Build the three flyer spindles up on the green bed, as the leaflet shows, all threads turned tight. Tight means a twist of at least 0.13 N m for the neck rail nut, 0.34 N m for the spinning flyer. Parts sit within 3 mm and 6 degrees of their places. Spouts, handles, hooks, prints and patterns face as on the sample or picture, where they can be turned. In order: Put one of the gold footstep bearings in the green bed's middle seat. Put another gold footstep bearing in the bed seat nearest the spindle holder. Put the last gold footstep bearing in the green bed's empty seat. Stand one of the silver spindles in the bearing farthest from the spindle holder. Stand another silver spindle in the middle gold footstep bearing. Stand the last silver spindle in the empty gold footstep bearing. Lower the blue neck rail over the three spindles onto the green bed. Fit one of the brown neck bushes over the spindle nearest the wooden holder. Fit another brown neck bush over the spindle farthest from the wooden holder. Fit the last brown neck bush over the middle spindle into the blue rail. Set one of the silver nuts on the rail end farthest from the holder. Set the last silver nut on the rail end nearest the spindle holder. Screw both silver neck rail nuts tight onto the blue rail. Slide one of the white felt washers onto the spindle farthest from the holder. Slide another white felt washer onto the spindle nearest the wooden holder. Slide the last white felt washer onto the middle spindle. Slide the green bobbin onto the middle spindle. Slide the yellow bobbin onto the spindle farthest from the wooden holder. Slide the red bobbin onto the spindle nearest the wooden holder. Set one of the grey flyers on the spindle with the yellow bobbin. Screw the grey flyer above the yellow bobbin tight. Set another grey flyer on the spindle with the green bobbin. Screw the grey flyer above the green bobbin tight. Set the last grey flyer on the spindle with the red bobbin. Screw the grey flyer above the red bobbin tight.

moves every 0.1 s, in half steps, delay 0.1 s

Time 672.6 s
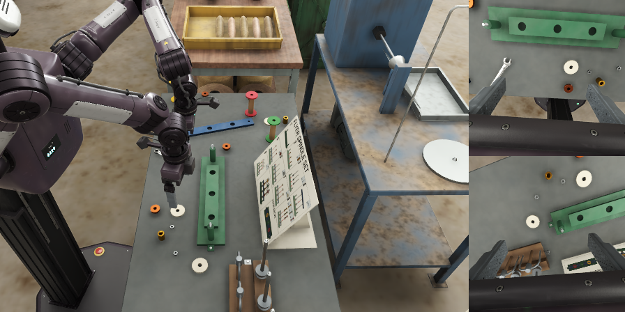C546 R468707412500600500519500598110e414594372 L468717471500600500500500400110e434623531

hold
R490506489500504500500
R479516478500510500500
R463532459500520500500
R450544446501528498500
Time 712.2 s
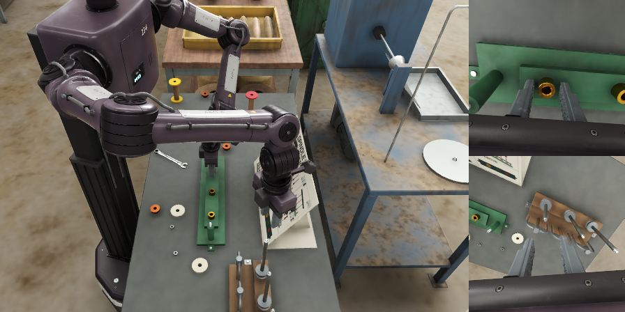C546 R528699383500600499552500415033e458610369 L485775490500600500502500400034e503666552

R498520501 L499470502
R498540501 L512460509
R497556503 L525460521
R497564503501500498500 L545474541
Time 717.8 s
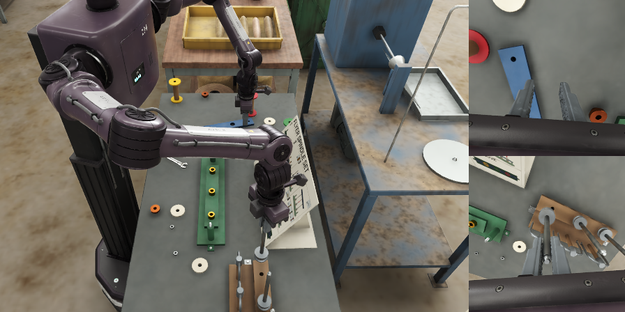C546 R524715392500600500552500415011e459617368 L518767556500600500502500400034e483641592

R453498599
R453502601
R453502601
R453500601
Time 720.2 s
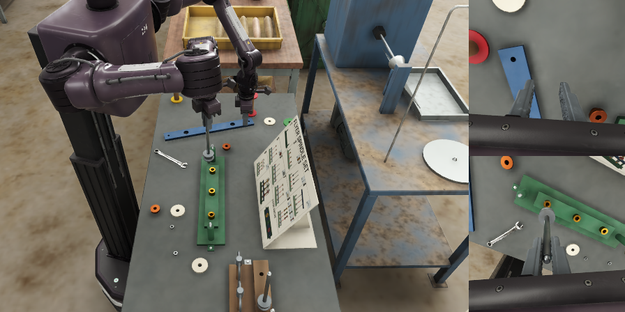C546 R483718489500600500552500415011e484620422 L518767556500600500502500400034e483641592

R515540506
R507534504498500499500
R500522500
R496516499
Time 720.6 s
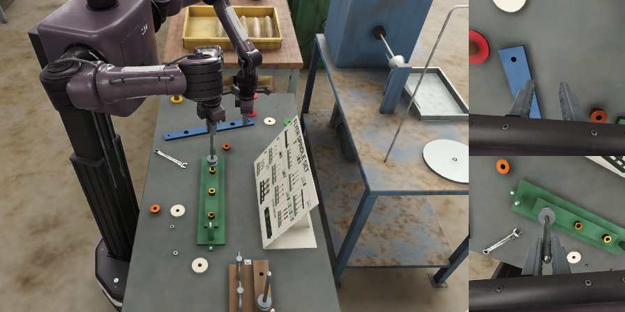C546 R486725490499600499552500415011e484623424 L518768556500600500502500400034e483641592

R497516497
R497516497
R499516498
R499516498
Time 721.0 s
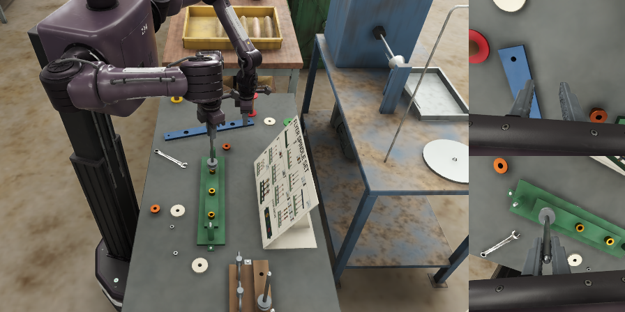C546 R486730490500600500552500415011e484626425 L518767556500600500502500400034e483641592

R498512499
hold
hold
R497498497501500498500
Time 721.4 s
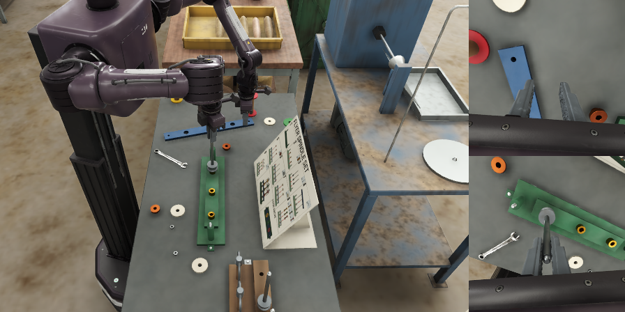C546 R486733490499600499552500415011e484628426 L518767556500600500502500400034e483641592

hold
hold
hold
hold
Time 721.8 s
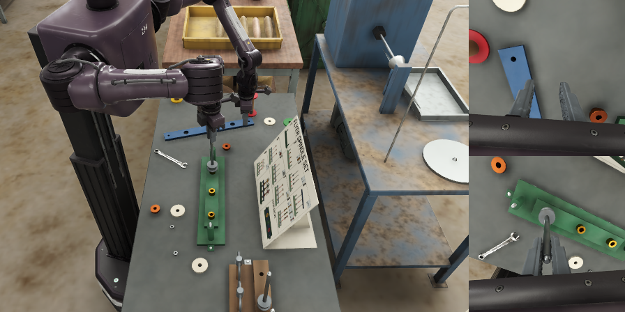C546 R486733490500600500552500415011e485628426 L518767556500600500502500400034e483641592

hold
R501500498
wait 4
R499500498501500498512
hold
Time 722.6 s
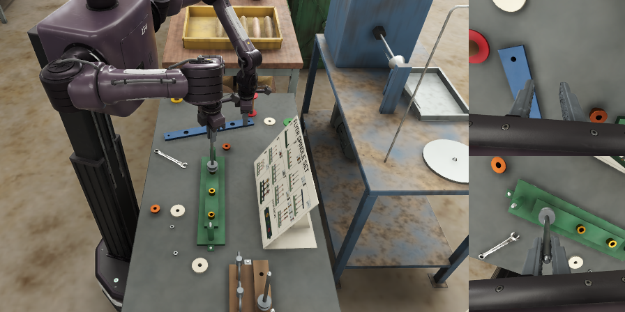C546 R486733490499600500552500415011e485628425 L518767556500600500502500400034e483641592

hold
hold
R498496499
R498484499
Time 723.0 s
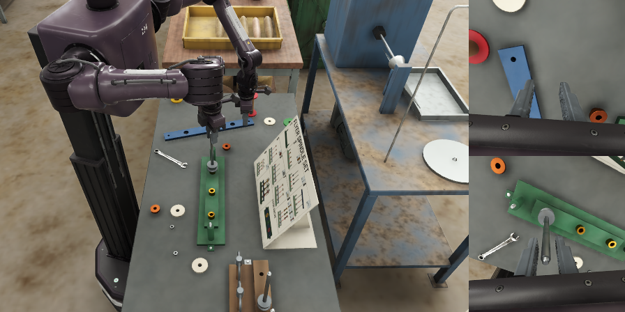C546 R486733490500600500552500415023e485627425 L518768556500600500502500400034e483641592

R496468499500500500503
R496452499
R497442497
R501454488
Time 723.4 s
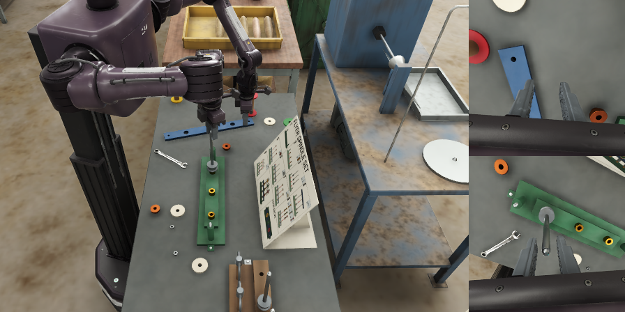C546 R486725490500600500552500415026e484622423 L518767556500600500502500400034e483641592

R505474474
R516488448
R525494422
R530496402
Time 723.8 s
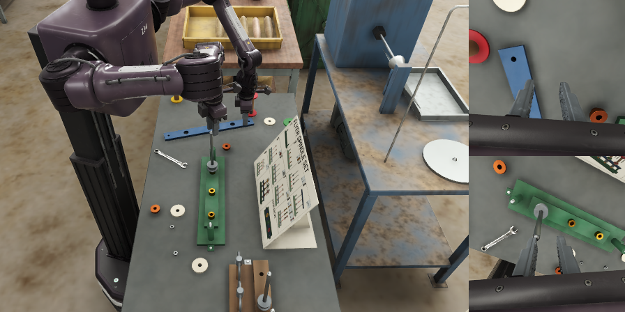C546 R489720482500600500552500415026e483619413 L518768556500600500502500400034e483641592

R532496395e480480418
R532498395e475478421
R532498395
R532498395
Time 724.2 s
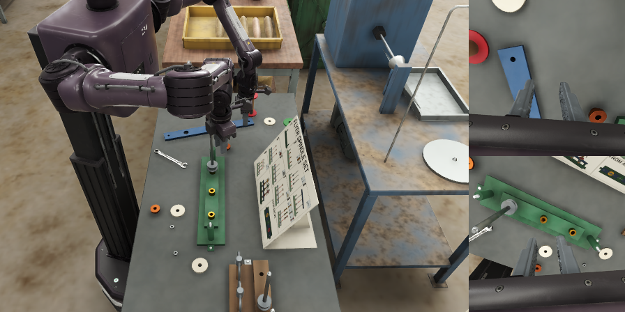C546 R496719459500600500552500415026e477615394 L518767556500600500502500400034e483641592

R532498395
R532498393
R534498393
R534500395
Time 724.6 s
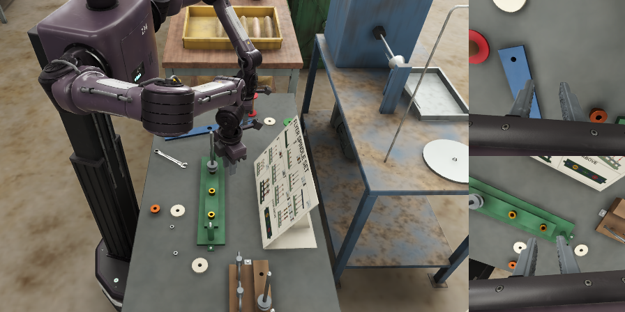C546 R503719439500600500552500415026e471613383 L518767556500600500502500400034e483641592

R532500395
R532498395e469492467
R532498395e474492475
R534498395e476508473
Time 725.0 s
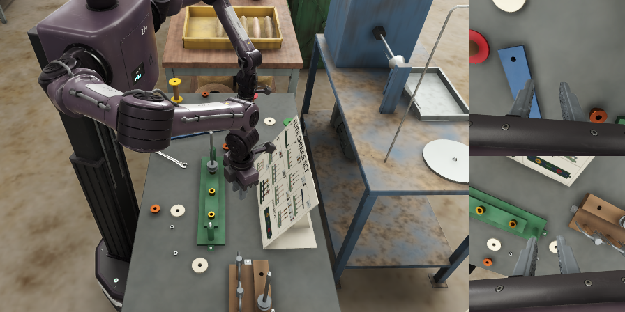C546 R511719413500600500552500415026e461612371 L518768556500600500502500400034e483641592

R532500395e475524469
R532500395e482534475
R532500395
R532498395499500498500
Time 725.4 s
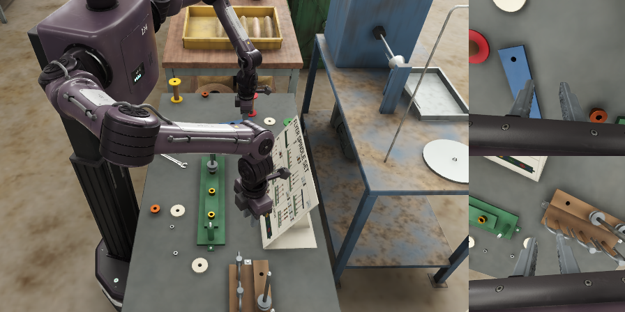C546 R519719390500600500552500415026e456617366 L518767556500600500502500400034e483641592

R533498397e504522499
R530498402
R526500410
R520498433
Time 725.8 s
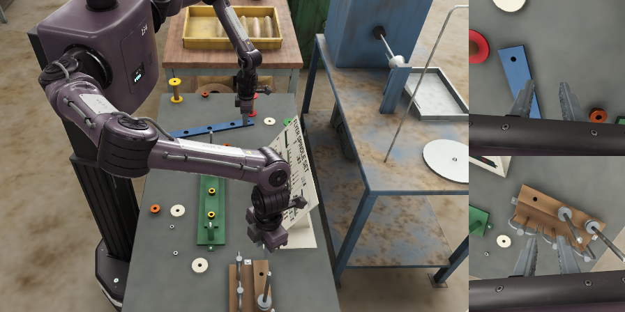C546 R526719368500600500552500415026e457620366 L518767556500600500502500400034e483641592

R513498460
R503498482
hold
hold
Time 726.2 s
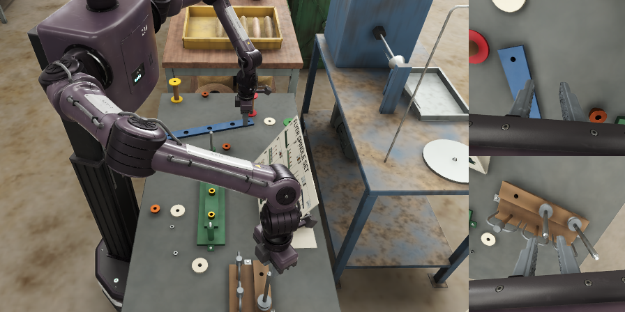C546 R529719360500600500552499415026e459621367 L518767556500600500502500400034e483641592

hold
hold
R498500501
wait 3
R494510500502500501500
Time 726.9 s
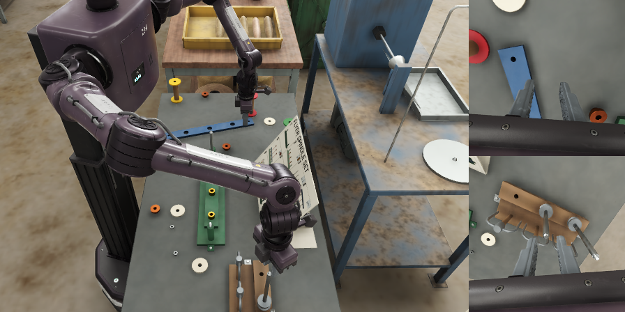C546 R529719360501600499552499415026e459621367 L518767556500600500502500400034e483641592

R494522500
R496536499
R496544499e511540507
R496546501
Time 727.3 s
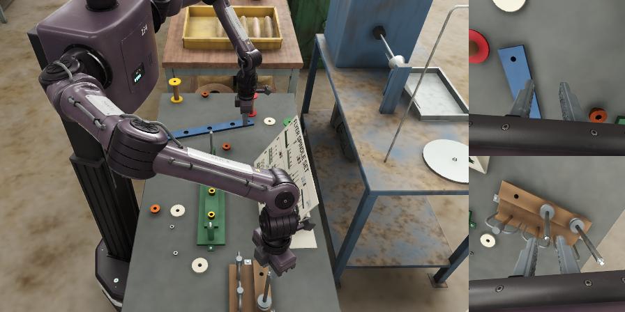C546 R528725360500600500552500415026e460626367 L518767556500600500502500400034e483641592

R496542499
R496532499500500500500
R496520499
R498508501
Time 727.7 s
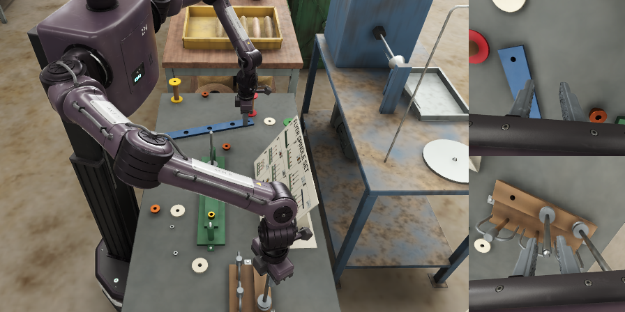C546 R528733360500600500552500415026e461630368 L518767556500600500502500400034e483641592

hold
hold
R496498499500500500474
hold
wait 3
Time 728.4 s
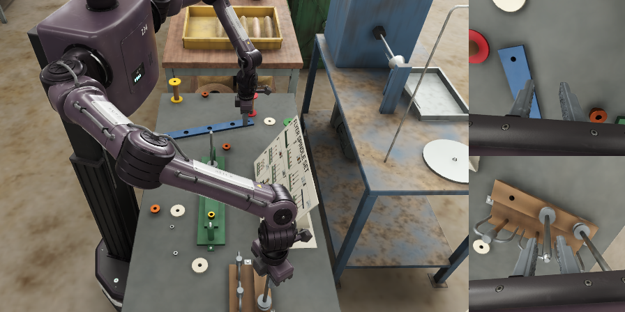C546 R528734360500600500552500415026e461631369 L518767556500600500502500400034e483641592

hold
hold
hold
hold
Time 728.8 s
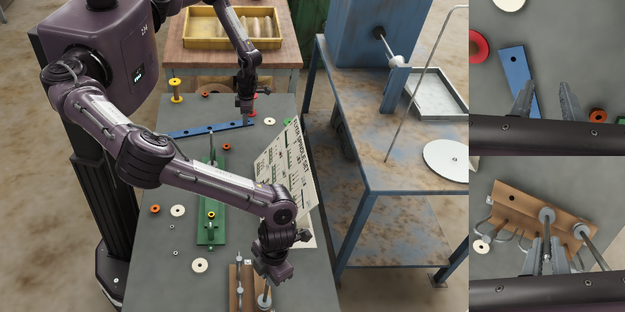C546 R528734360500600500552500415011e461631369 L518767556500600500502500400034e483641592

hold
R496484499
R498466499
R498446499
R497432503
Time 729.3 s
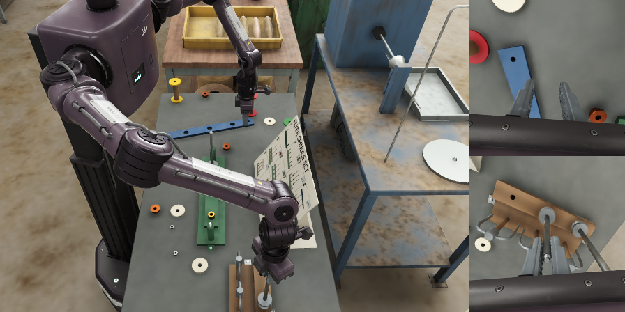C546 R528728360500600500552501415011e460627368 L518767556500600500502500400034e483641592

R495426513
R492432529
R489456557
R486480585
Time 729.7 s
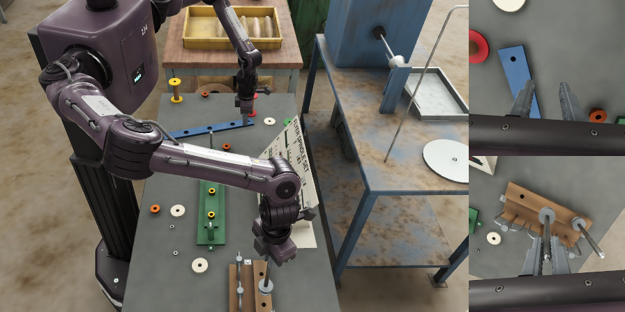C546 R527715367500600500552500415011e457620366 L518767556500600500502500400034e483641592

R484496601
R482500609
R477500612
R475500611
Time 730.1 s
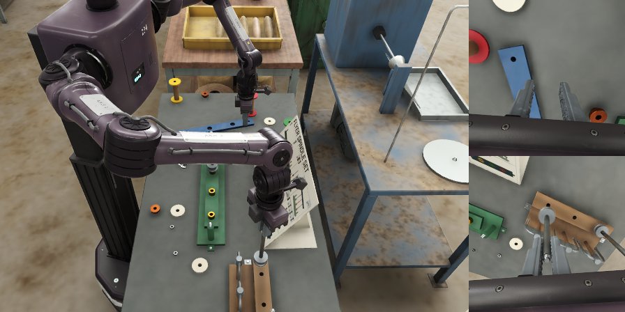C546 R525715387500600500552500415011e458620366 L518767556500600500502500400034e483641592

R472500608
R468500607e526500525
R461500603e527490530
R453500601e527484532
